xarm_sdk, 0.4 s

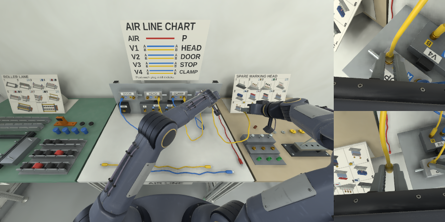R 512 -442 212, 74 9 -67, 1 99 15, 14. L 643 -291 191, 73 -41 -55, 2 82 -57, 14. Base. Camera 58 -4 626, 74 -1 -68, -1 -100 0
right.set_servo_cartesian([511.6, -442.3, 212.2, 167.3, 47.0, 170.2])
right.set_gripper_position(109)
left.set_servo_cartesian([642.8, -290.6, 191.3, -133.9, 37.1, -149.6])
left.set_gripper_position(107)
base.move(0.0, 0.0, 0.0)

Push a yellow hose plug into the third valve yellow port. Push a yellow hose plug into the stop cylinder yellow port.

right.set_servo_cartesian([510.3, -441.9, 213.1, 167.5, 47.0, 170.3])
right.set_gripper_position(0)
left.set_servo_cartesian([650.2, -290.6, 192.9, -134.2, 36.8, -149.9])
left.set_gripper_position(0)
base.move(-0.8, 0.2, 0.0)
